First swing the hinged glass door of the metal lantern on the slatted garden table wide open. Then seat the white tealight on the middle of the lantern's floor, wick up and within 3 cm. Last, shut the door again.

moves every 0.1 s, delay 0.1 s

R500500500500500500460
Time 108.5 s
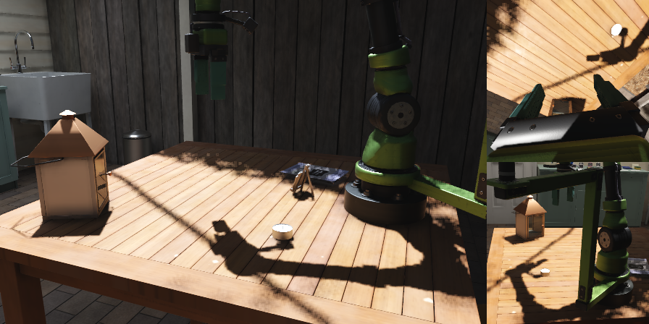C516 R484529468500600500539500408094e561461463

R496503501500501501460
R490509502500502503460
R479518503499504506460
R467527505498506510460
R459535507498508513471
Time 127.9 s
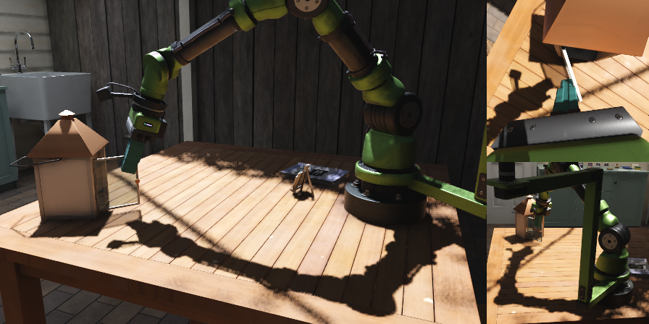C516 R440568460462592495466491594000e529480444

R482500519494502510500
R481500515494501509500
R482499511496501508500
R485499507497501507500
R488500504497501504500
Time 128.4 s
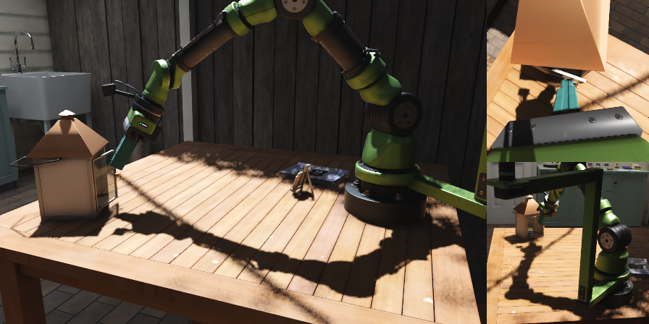C516 R431567468449585488469495595000e526481452

R492500502498500502500
R495500501499500502500
R497500500
hold
hold
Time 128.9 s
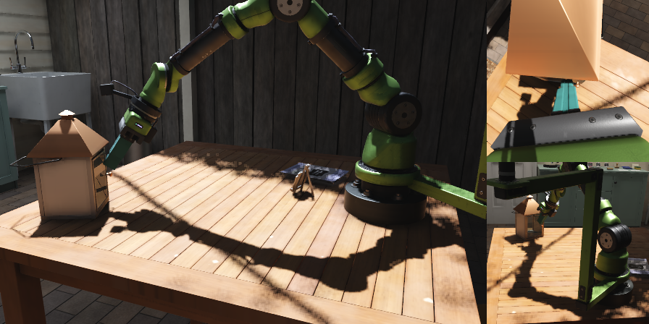C516 R428568468445583486470496595000e524482455

hold
R502498500
R506496500500500500540
R513492501500500500540
R520488501500500501540
R525483501499500503540
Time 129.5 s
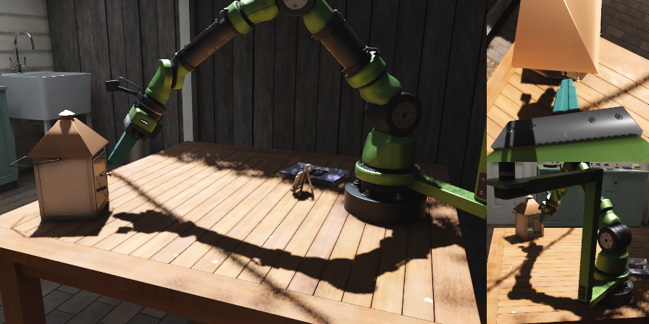C516 R433564469444582486470496595008e529477456

R528480501499500504540
R528479503499500504540
R526480502499500503540
R520485501499500502540
R512491500499500502528
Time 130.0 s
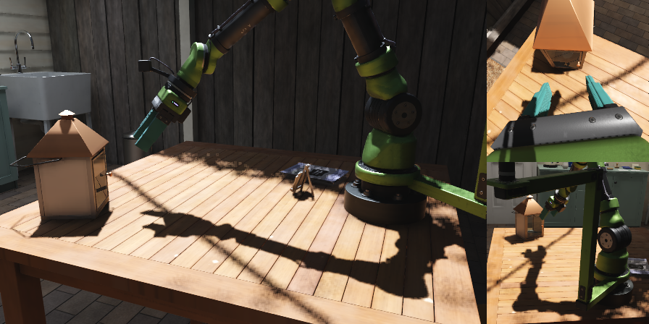C516 R446554470439578485471496595073e542468459

R506496500
R502499500500500500500
hold
hold
hold
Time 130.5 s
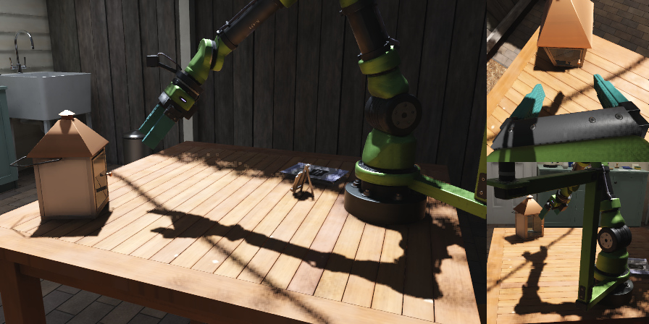C516 R449553470438577484471496595094e547466460

hold
hold
hold
hold
hold
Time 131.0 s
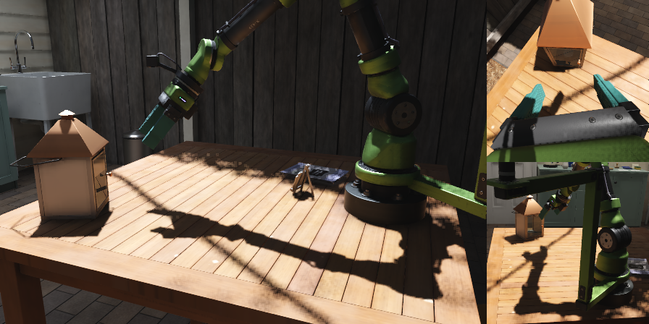C516 R449553470438577484471496595094e547466460

hold
hold
hold
hold
hold
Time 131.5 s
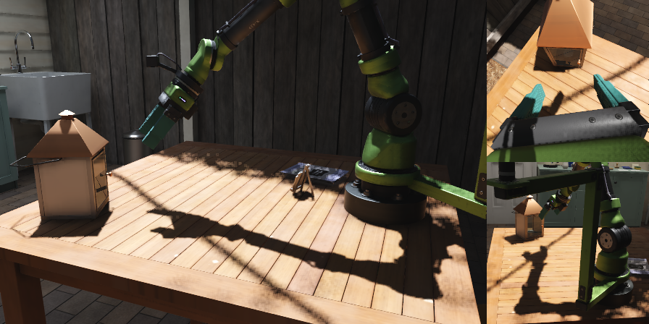C516 R449553470438577484471496595094e547466460

done
